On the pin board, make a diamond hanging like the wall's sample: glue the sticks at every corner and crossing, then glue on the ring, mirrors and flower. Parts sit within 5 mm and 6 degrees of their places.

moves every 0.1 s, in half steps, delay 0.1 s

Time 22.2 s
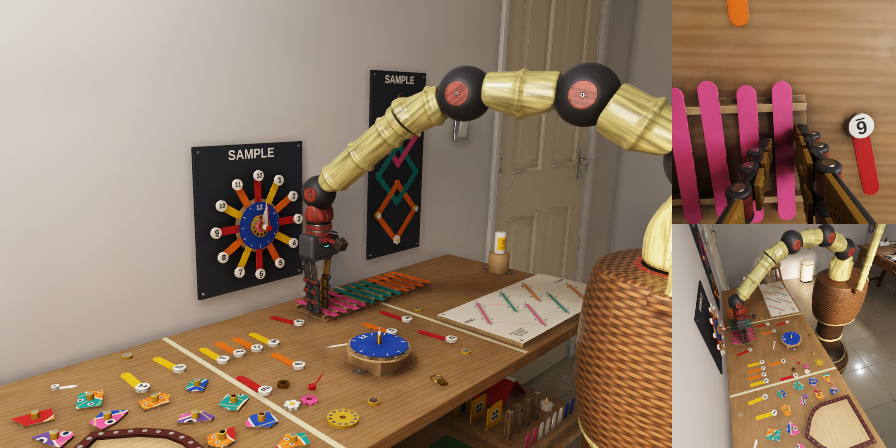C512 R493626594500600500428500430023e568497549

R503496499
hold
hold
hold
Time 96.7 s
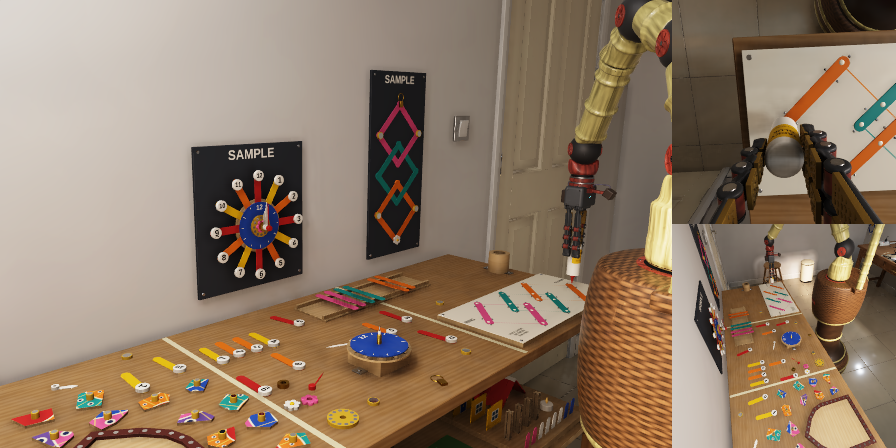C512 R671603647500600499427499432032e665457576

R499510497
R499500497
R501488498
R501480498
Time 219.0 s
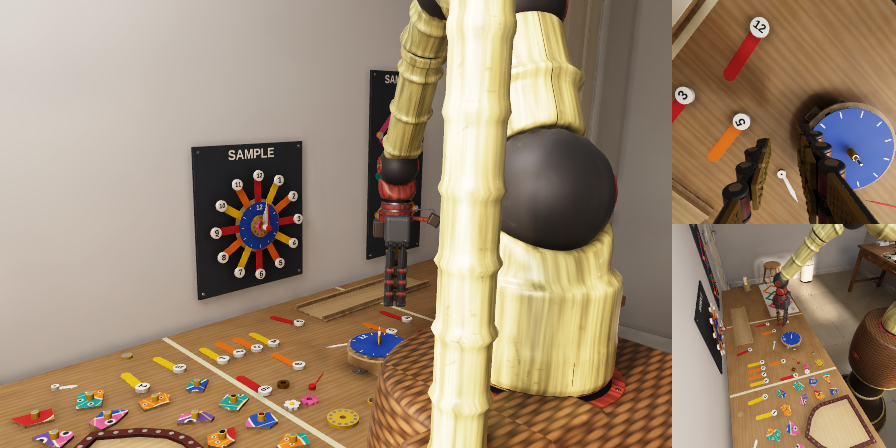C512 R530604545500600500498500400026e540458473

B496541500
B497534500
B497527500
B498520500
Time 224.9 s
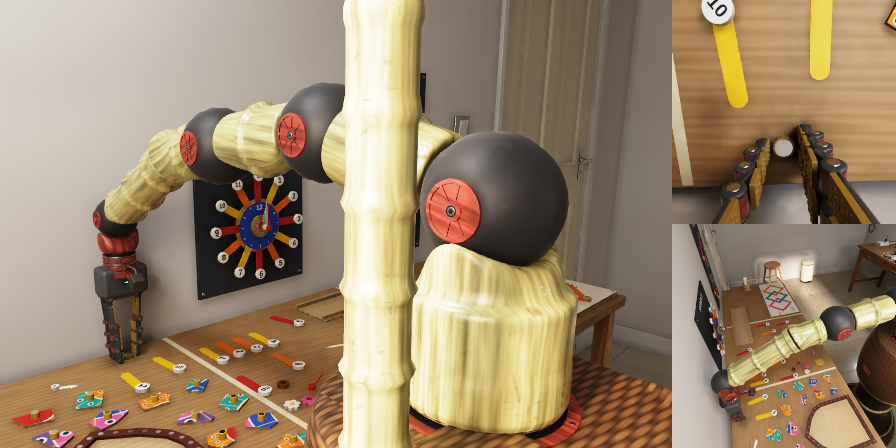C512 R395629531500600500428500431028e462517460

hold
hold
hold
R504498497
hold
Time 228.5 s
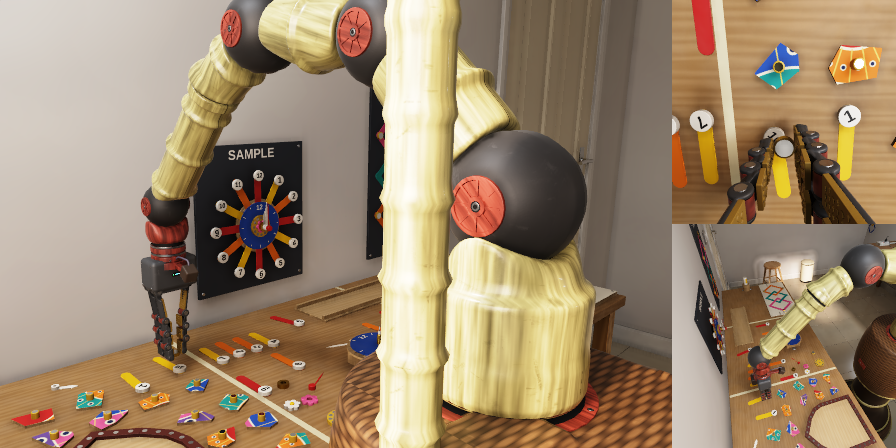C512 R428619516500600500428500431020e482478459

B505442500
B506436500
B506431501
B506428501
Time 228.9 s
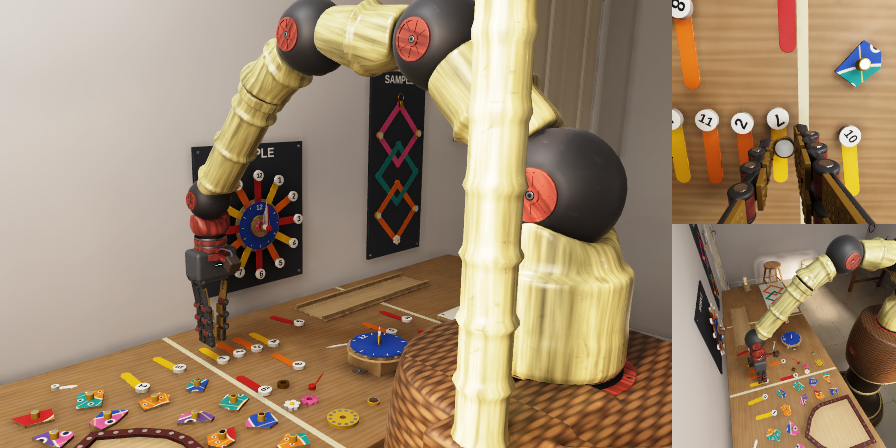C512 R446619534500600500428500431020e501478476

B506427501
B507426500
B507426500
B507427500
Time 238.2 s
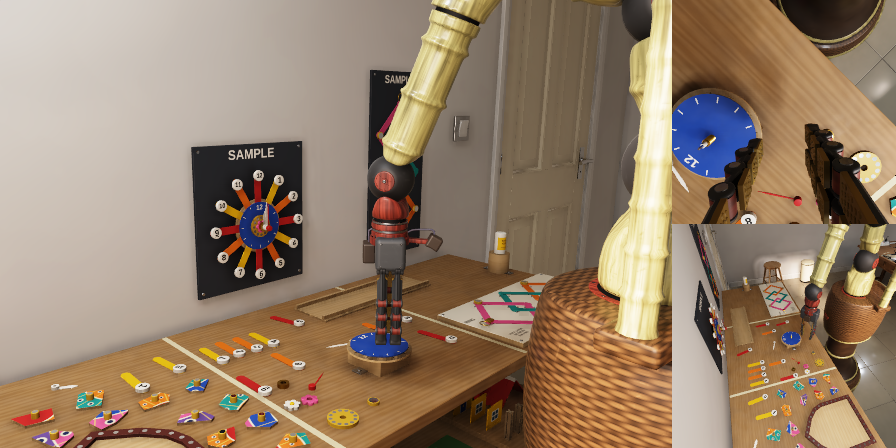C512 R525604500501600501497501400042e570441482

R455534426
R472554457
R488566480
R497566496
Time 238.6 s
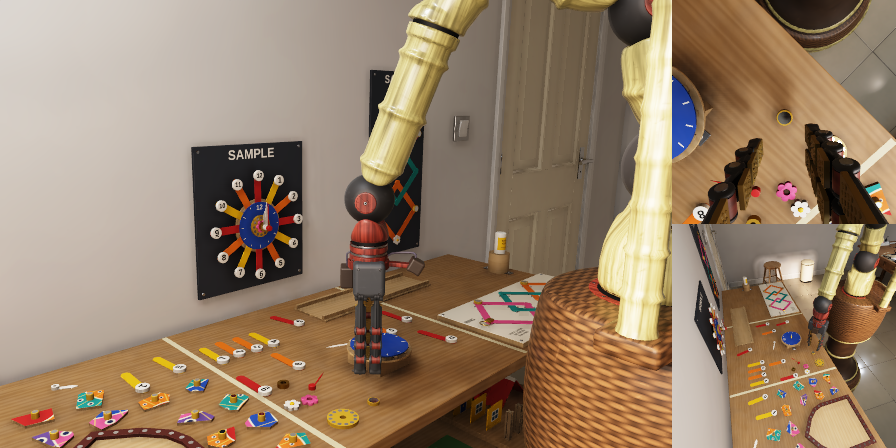C512 R516614487501600501497501400042e558449475

R500554500
R501530498
hold
R503498499
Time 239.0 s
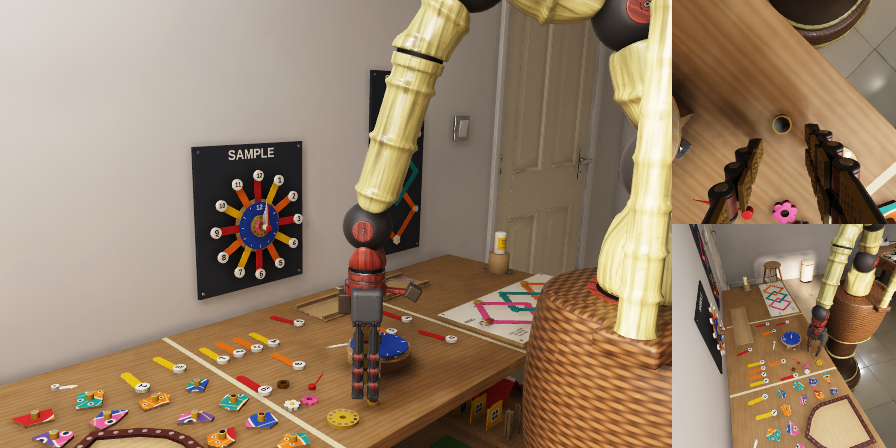C512 R516622486500600500497500400042e553455476

hold
hold
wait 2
R504496502
hold
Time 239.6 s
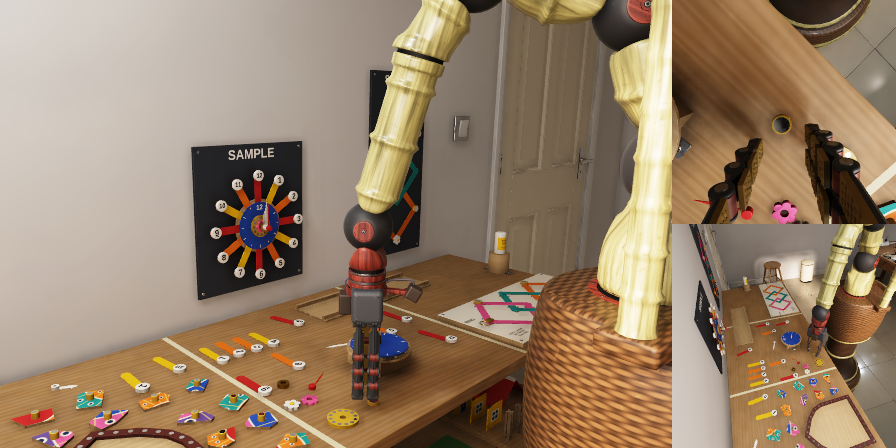C512 R516622487500600500497500400042e553455476

hold
hold
R513506500500500500486
R522516500
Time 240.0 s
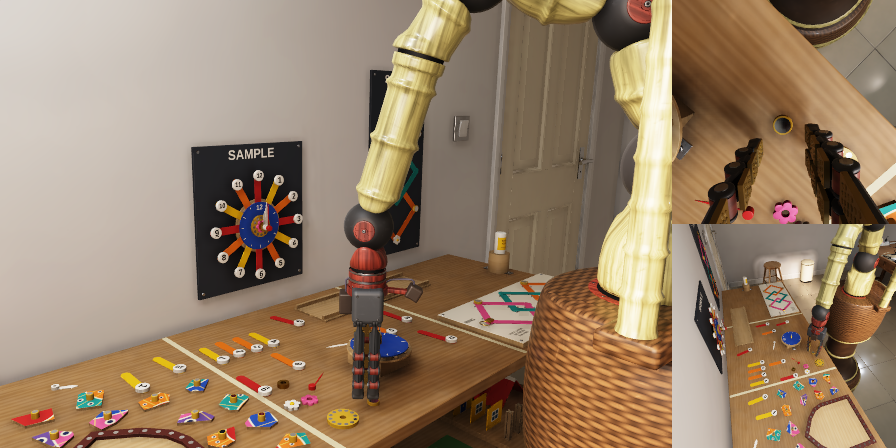C512 R516623487500600500497500400042e553455477

R527522500
R517518502
R511516501
R504514500
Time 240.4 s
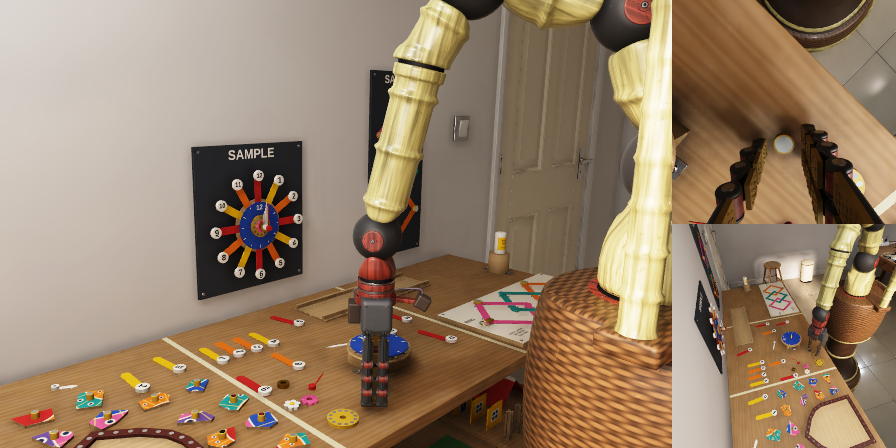C512 R520627487500600500497500400028e552458478

R503508499
hold
hold
R503498499
R503496499502500501490
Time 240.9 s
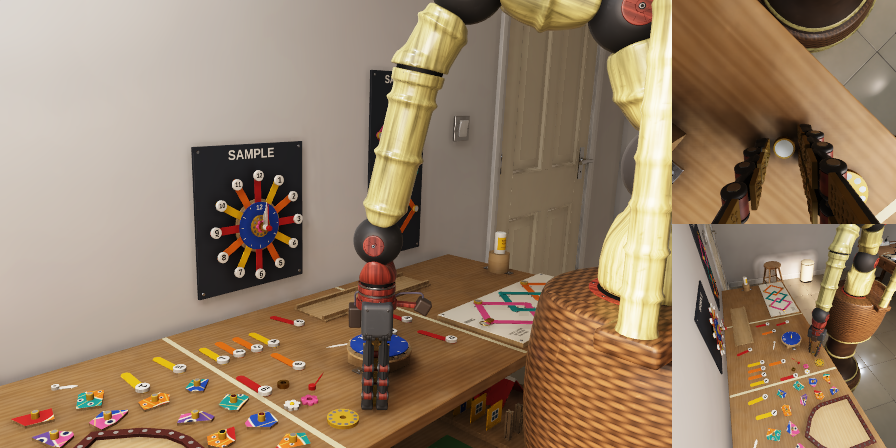C512 R520628487500600500497500400028e551459478

hold
hold
hold
hold
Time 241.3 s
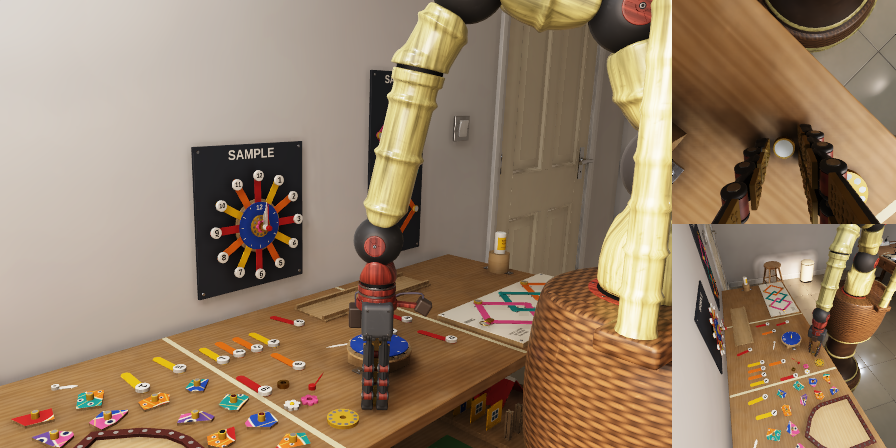C512 R520628487500600501497501400028e551459478

hold
hold
hold
hold
R502496501499500502497
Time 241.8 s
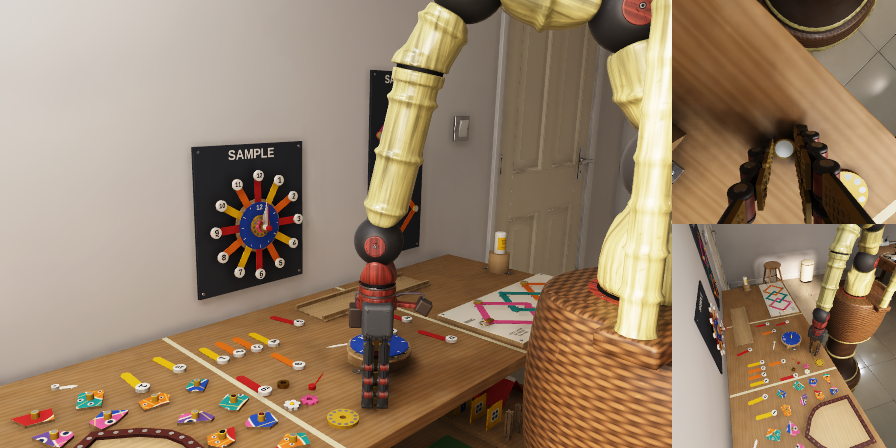C512 R520628487500600501497501400020e552459478

hold
hold
hold
hold
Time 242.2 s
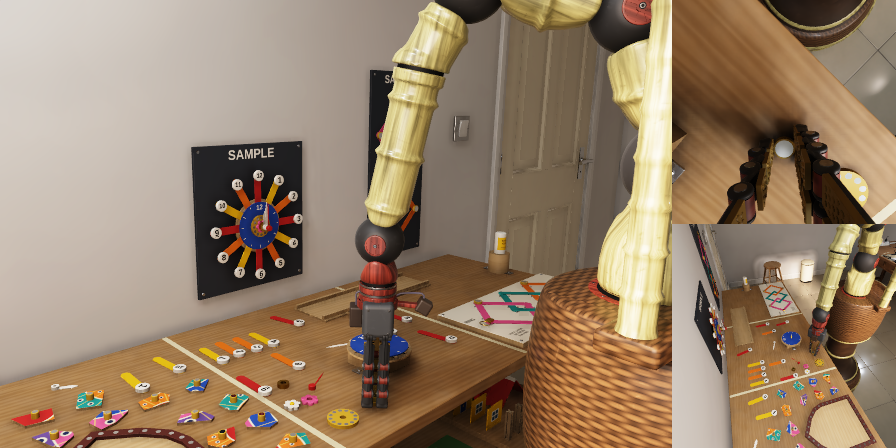C512 R520628487500600500497500400020e552459478

hold
R503478499
R507458504
R532448525500500500500
R567458549
R587474571
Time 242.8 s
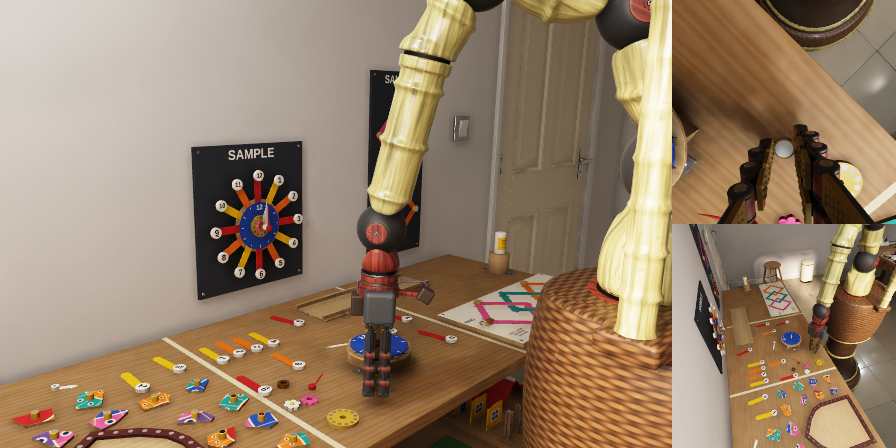C512 R522622489499600501497501400020e556454478

R594488579
R598498581
R598498581
R599498579
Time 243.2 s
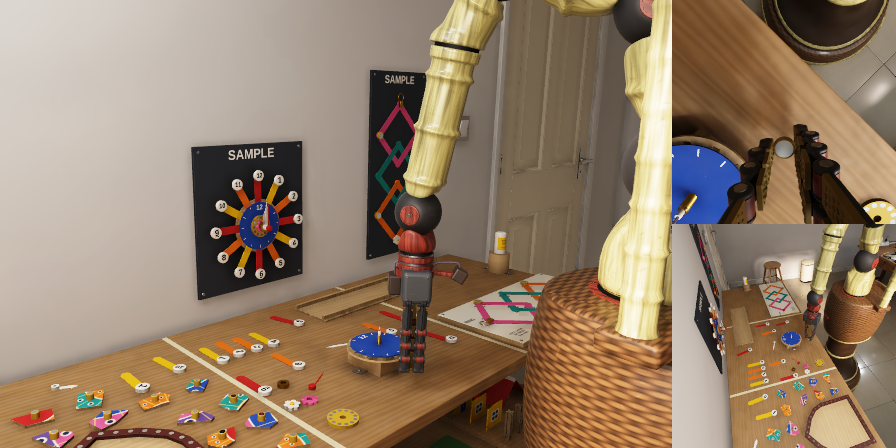C512 R540619504499600500497500400020e567449489

R601498580
R601498580
R601498580
R600498582
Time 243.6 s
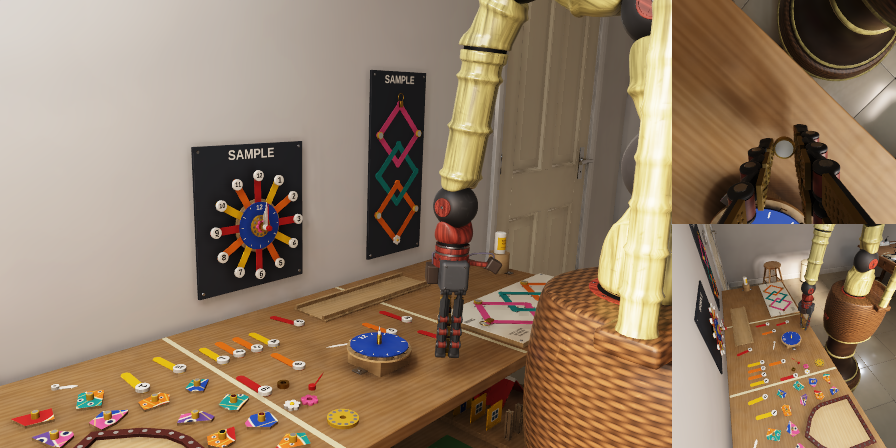C512 R560619520499600499497499400020e579448501

R600500582
R600498582
R600498582
R602498583
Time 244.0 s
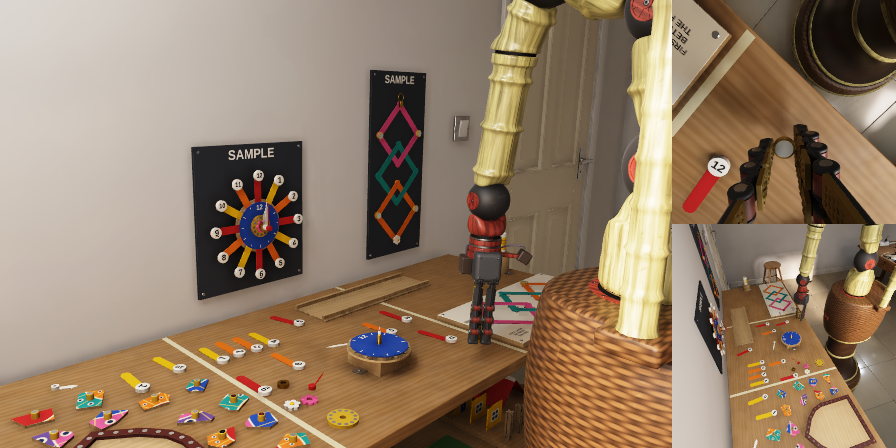C512 R579619536498600499497499400020e593448512

R602500583
R601498580502500496500
R599498579
R599498579
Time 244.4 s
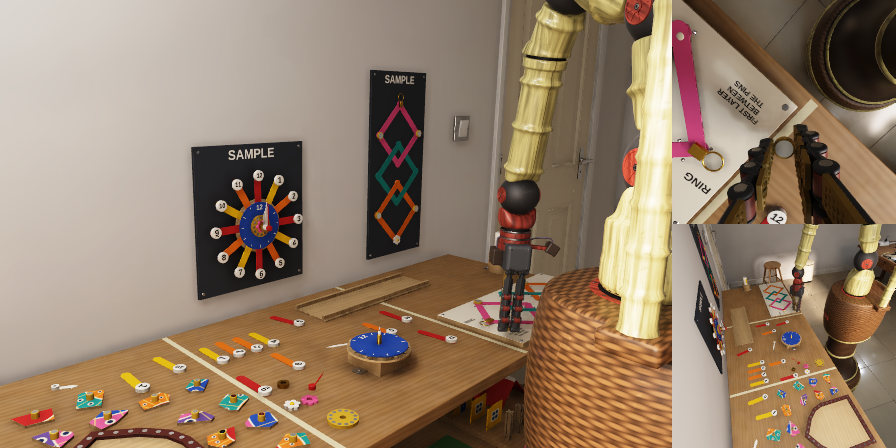C512 R599619552498600499497499400020e608450521

R595500577
R582502568
R568504557
R553508542
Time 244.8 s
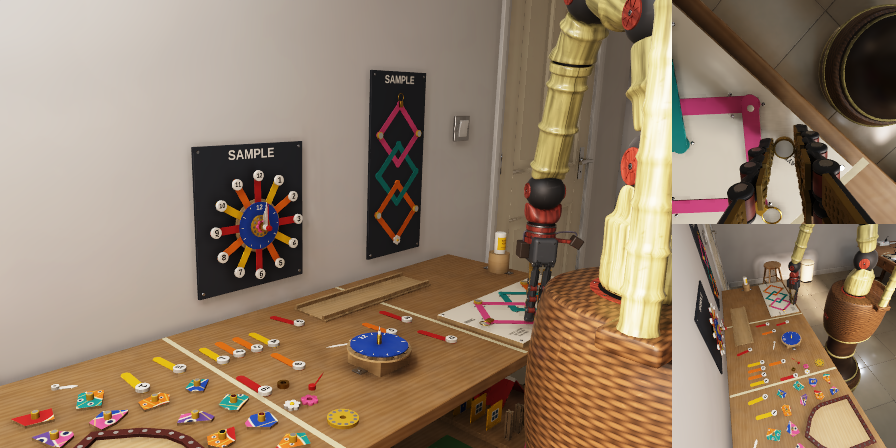C512 R619619569499600500497500400020e622454529

R540508531
R522506518
hold
hold
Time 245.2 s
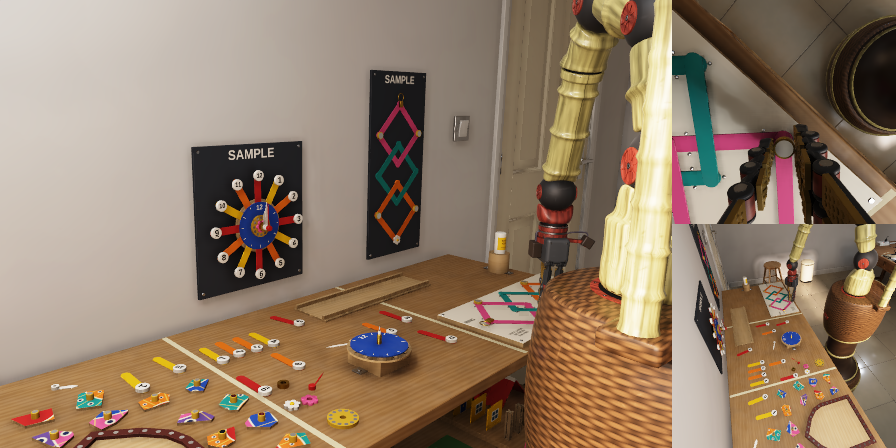C512 R626621574499600500497500400020e625456531

R499496497
hold
hold
hold
R499496497
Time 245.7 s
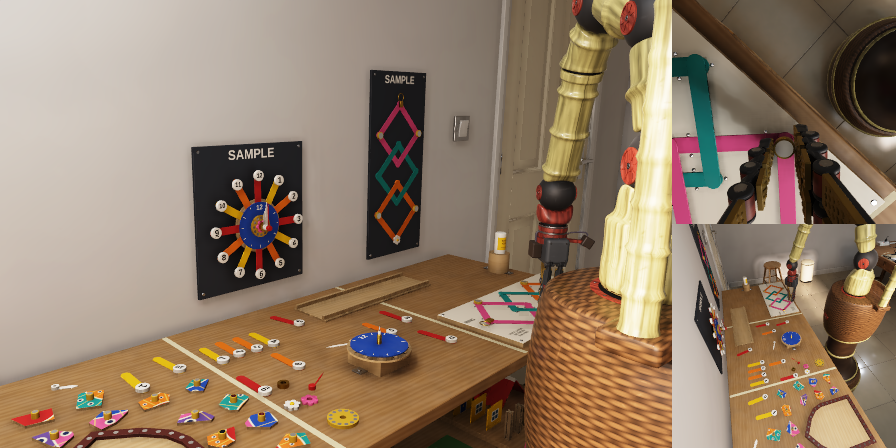C512 R626621575500600500497500400020e625456531

R498496495
hold
hold
hold
R500504500
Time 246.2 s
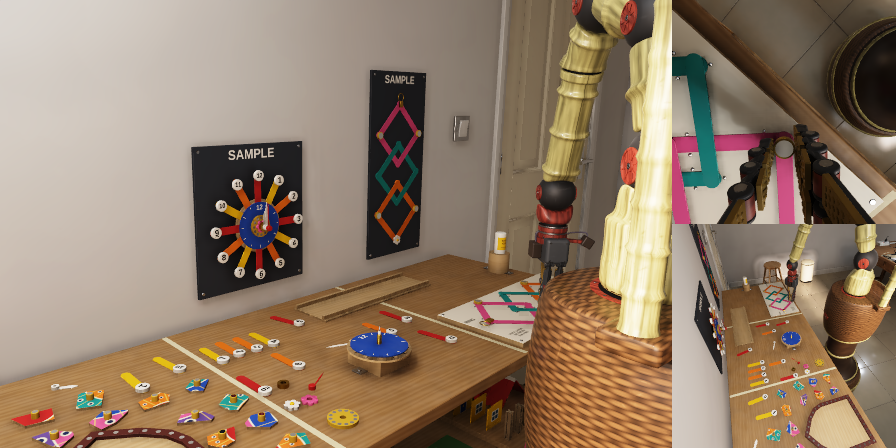C512 R626621574500600500497500400020e625456531

R500512500
R498514499
R499510497
R499506497
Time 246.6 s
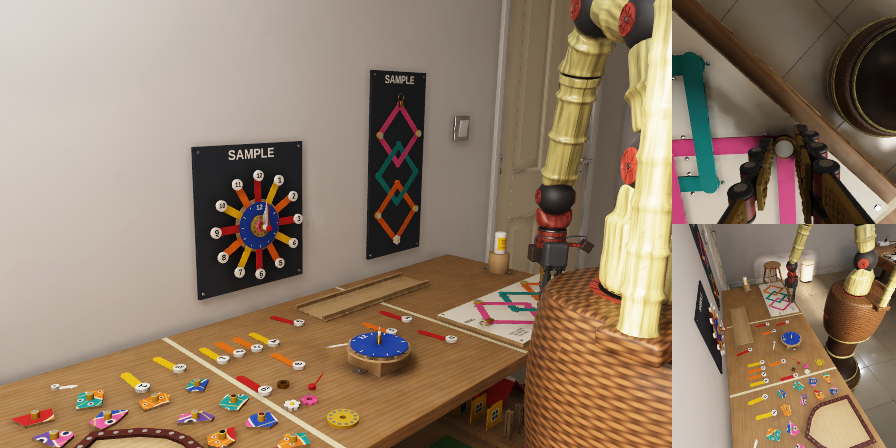C512 R626624575500600500497500400020e625458533

R500504496
hold
hold
R499500497
R499498497500500500506
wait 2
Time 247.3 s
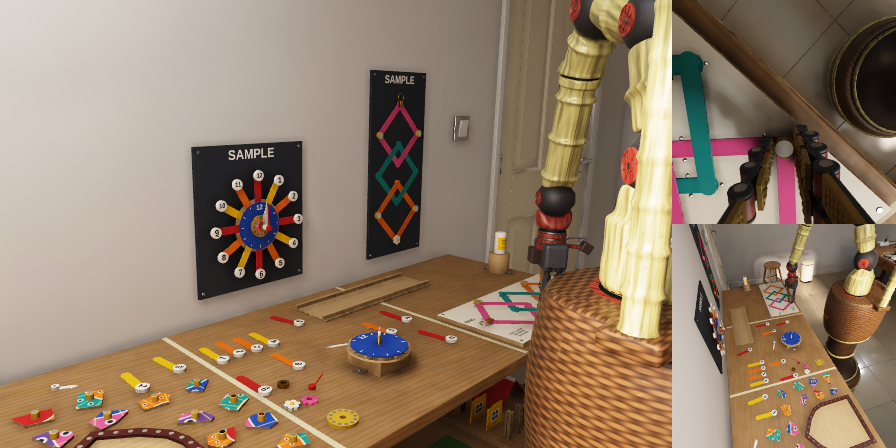C512 R626625575500600500497500400020e625459533

hold
hold
hold
hold
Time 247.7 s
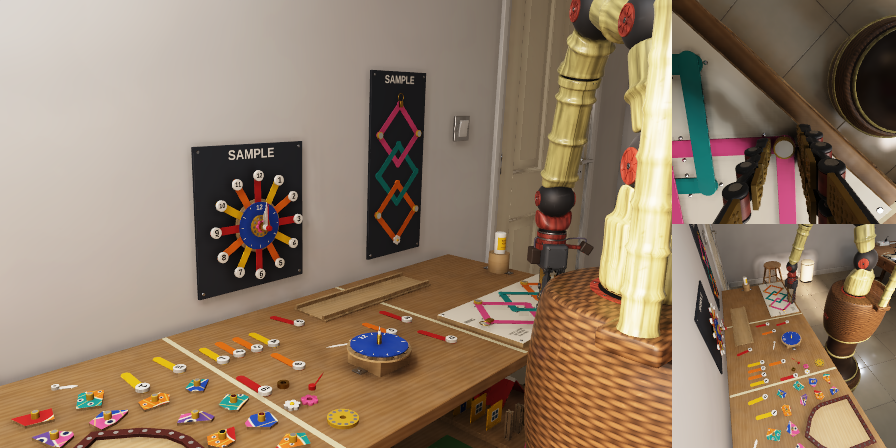C512 R626625574500600500497500400026e625459533

hold
R501474498
R499448497
R492412494
R478398482500500500516
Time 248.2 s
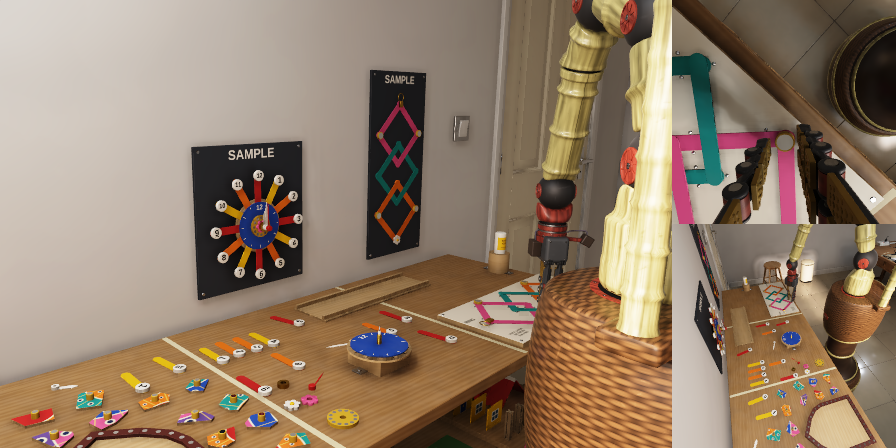C512 R625616574500600500497500400026e624452528

R445414463500498500500
R411450441498496499500
R390480429498494499500
R387492427499494502500
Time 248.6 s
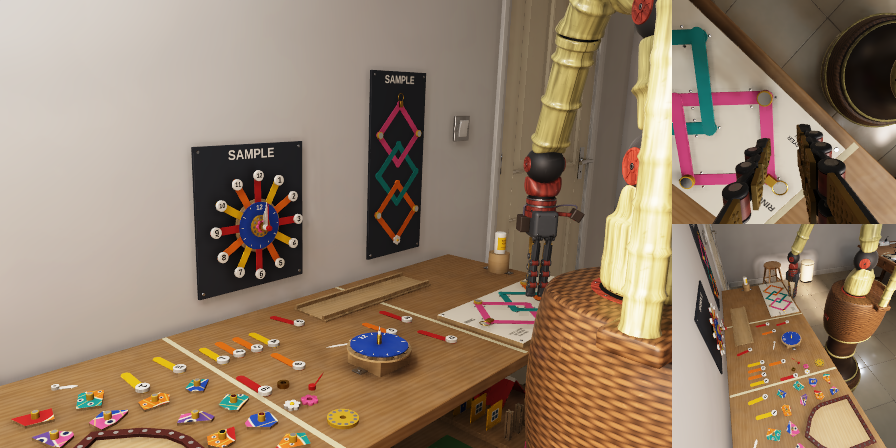C512 R610604565501600501500501400029e615442516

R388498425499494502500
R388498425499494502500
R386498424499494502500
R386498424498494504500
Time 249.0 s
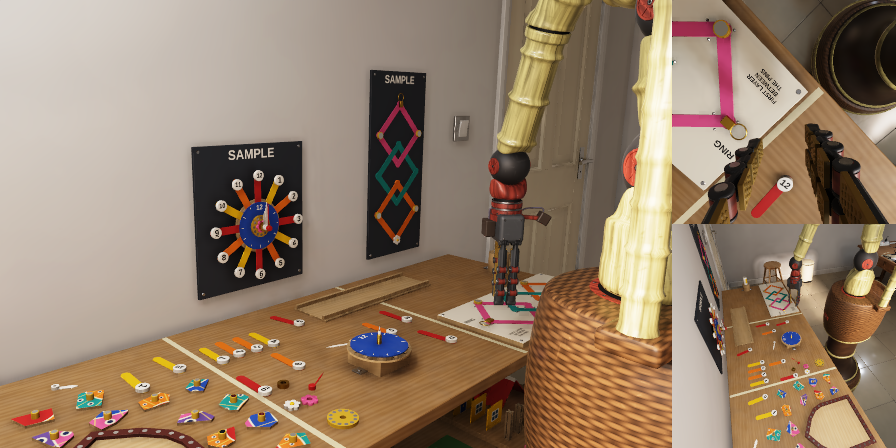C512 R587604551501600501504501400042e603440508

R386498424498494504500
R387498427498494504500
R388498425498494504500
R388500425498494504500
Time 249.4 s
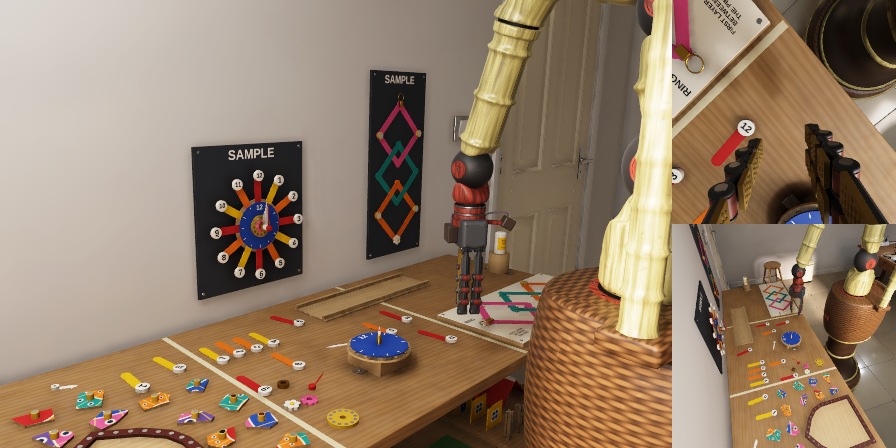C512 R567604538501600501507501400042e594439502

R387498427499494502500
R387498427497494501500
R387498427496494503500
R389500426496494503500
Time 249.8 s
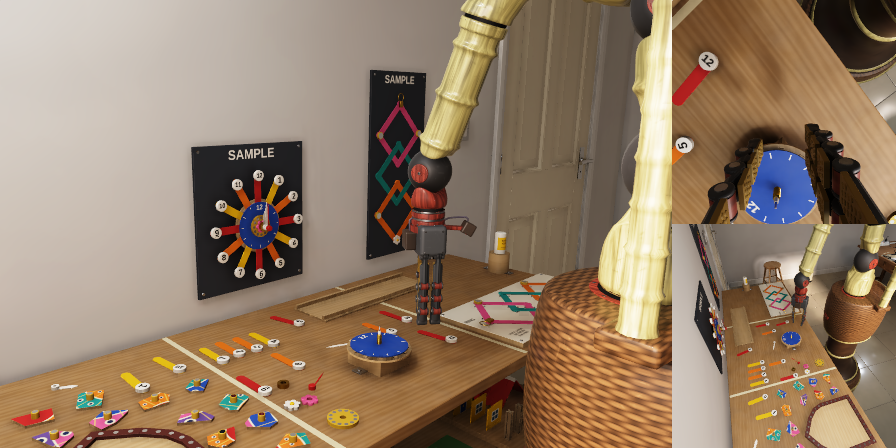C512 R542604522501600501512501401042e578441492

R389498426498494504500
R389498426498494504500
R387496427498494504500
R389498426496494503500
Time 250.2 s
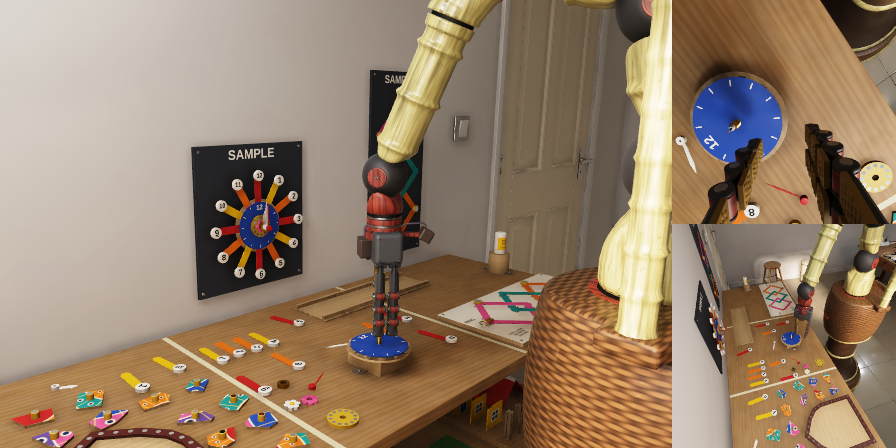C512 R519604508501600501516501401042e567444484

R388498425497494501500
R389498426499494502500
R389498428499494502500
R392502430498494504500
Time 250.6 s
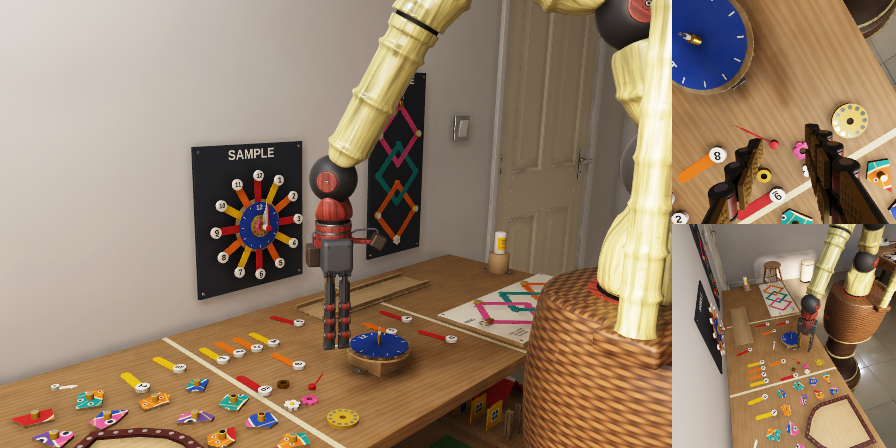C512 R499604495501600501520501402042e558447478

R405516439
R427532450498496504500
R457554469
R480566486
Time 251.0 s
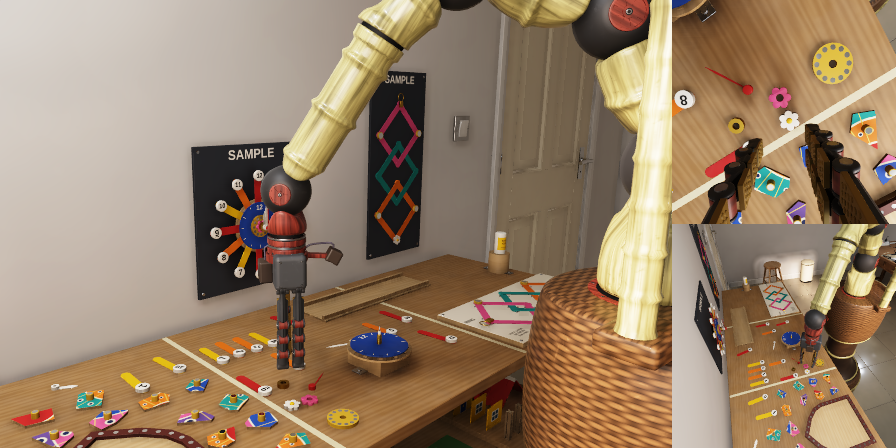C512 R480610483500600501523501403042e544458472

R497566496
R501554498499500502500
R503530499
hold
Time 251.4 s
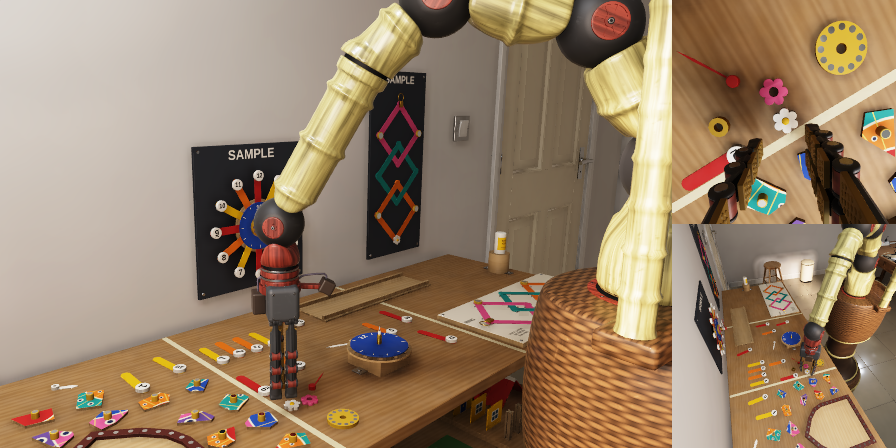C512 R479622483500600500523500403042e539466472

hold
R504496500
hold
hold
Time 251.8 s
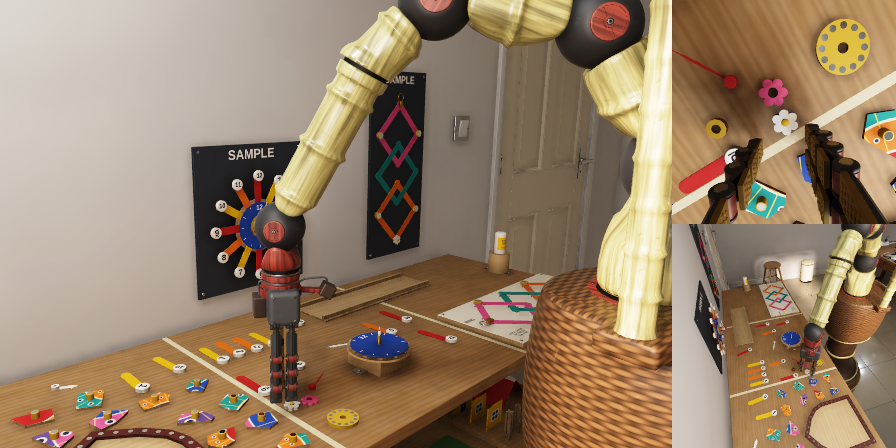C512 R480622483500600500523500403042e539466472

hold
R504496502
hold
hold
hold
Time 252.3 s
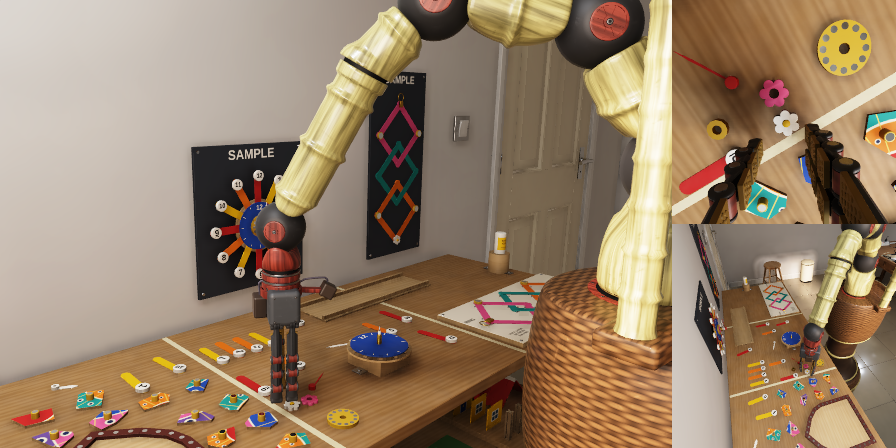C512 R480622483500600500523500403042e539466473

R513506500500492500492
R522514500500486500500
R526520502500484500500
R520518501500486500500
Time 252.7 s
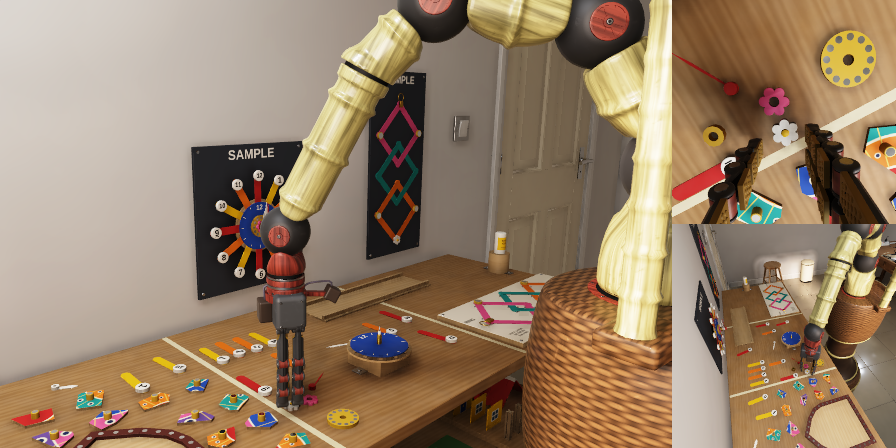C512 R483625483500600500530500405040e539466473

R513520500
R507516499
R502508501
hold
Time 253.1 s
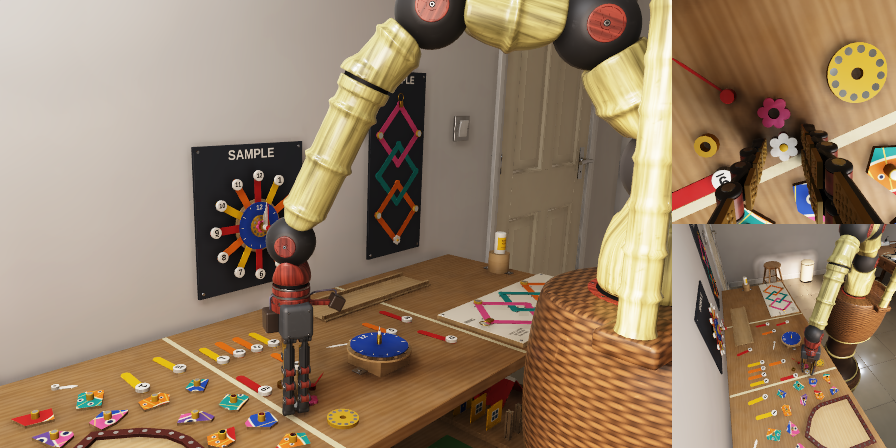C512 R484628483500600500534500406034e538469473

hold
R503498499502500501490
hold
hold
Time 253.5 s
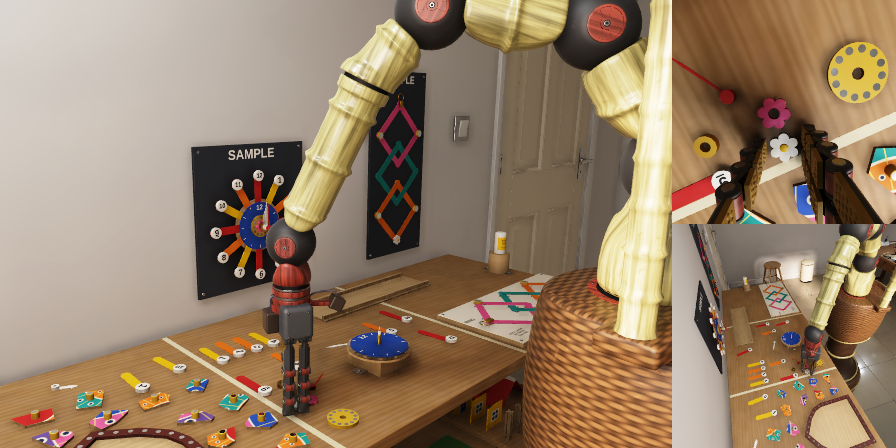C512 R484628483500600500534500406034e538469473

hold
hold
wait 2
R502498501500500500496
hold
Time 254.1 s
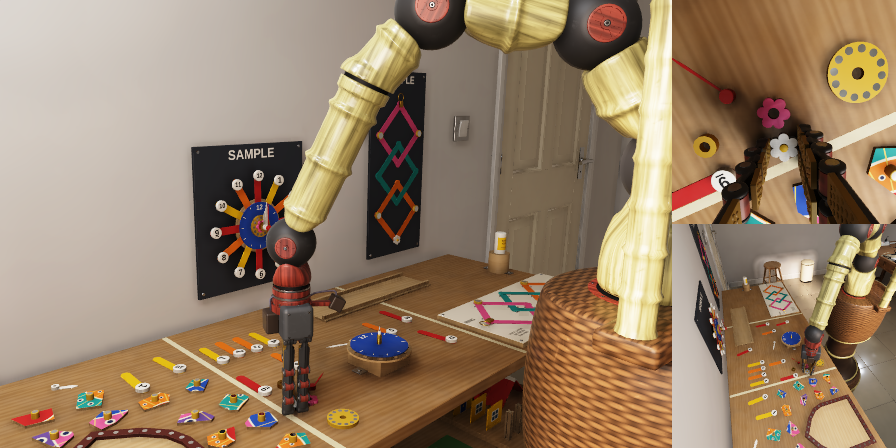C512 R484628483500600500534500406027e538469473

hold
hold
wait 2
R503476499
R504450500
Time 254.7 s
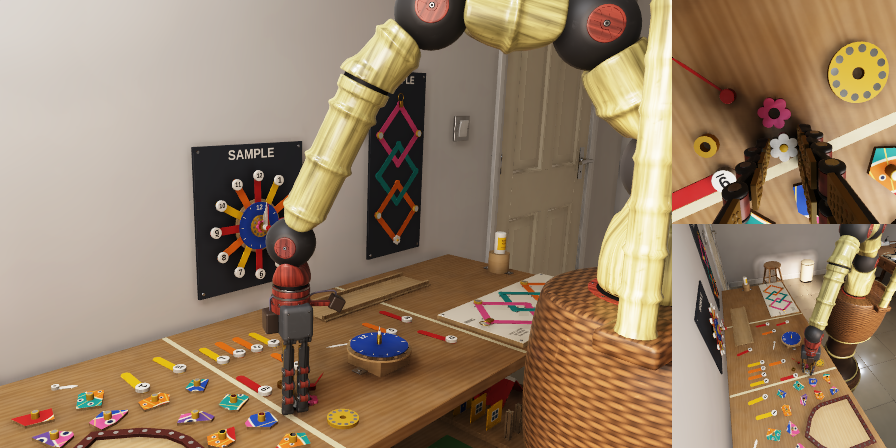C512 R484628483500600500534500406027e538468473

R505412503
R514390507
R538396531500502500500
R566422556498506499500
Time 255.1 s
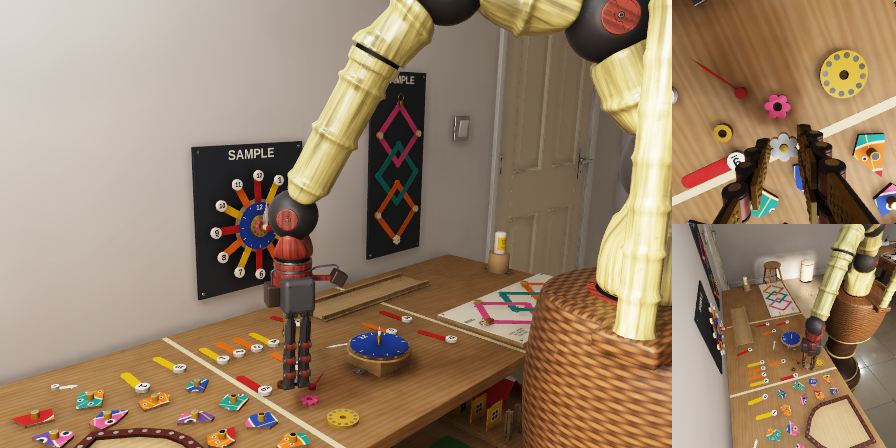C512 R485611484499600501534501406027e549454473

R588460578498508499500
R595482586501510498500
R602498587501510498500
R602498587501510498500
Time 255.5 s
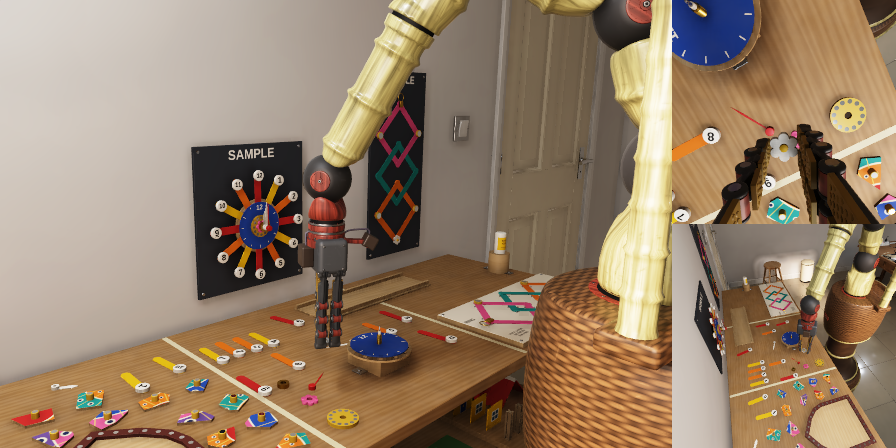C512 R500604498499600500529500404027e558448479

R603498588501510498500
R603498588503510499500
R603498588503510499500
R602498590501510498500
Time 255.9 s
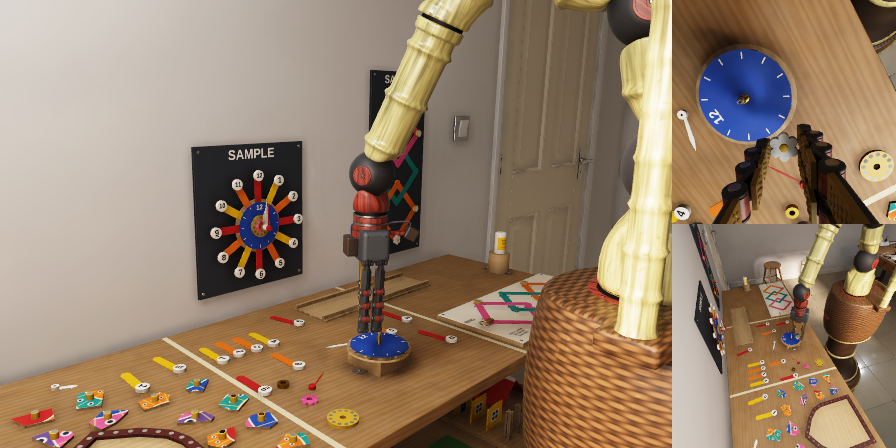C512 R523604517499600500521500402027e571443491

R602498590502510496500
R603500588502510496500
R603498588503510499500
R603498588503510499500
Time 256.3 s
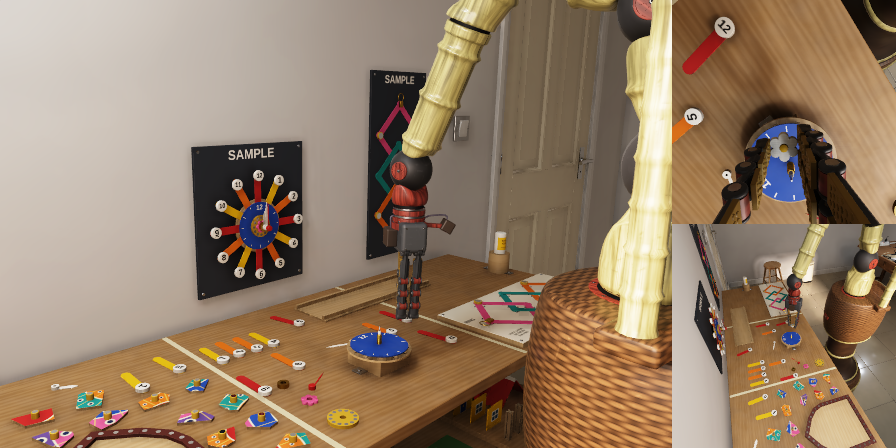C512 R543604535499600499515500401027e581442501

R603498588501510498500
R603498588502510496500
R601498589502510496500
R601498589501510498500
